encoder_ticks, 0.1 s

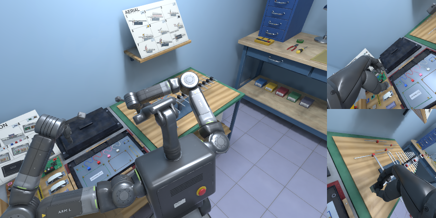R joints 130 10 -103 95 89 -104 127, 502 -31 961, 0 0 -100, 67 -74 0, 20, tips 16 29 124, 24 64 125, 7 64 125, -10 43 56, -22 42 51. L joints 152 79 -84 120 96 -104 45, 365 358 1123, 10 1 -100, -99 -9 -10, 35, tips 15 -22 124, 23 -72 125, 6 -72 125, -10 -40 66, -21 -39 60. Torso joints 170. Base. Camera -329 200 1739, 69 -31 -66, -45 -89 -6
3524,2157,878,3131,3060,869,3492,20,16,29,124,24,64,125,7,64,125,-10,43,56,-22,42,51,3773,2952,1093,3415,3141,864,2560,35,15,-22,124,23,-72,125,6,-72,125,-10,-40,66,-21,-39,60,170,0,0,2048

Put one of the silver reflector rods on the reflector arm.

3524,2157,879,3128,3062,865,3494,6,16,36,122,24,60,124,6,60,124,-10,42,56,-22,42,51,3774,2953,1093,3415,3141,864,2560,35,15,-22,124,23,-72,125,6,-71,125,-10,-40,66,-21,-39,60,170,0,0,2048
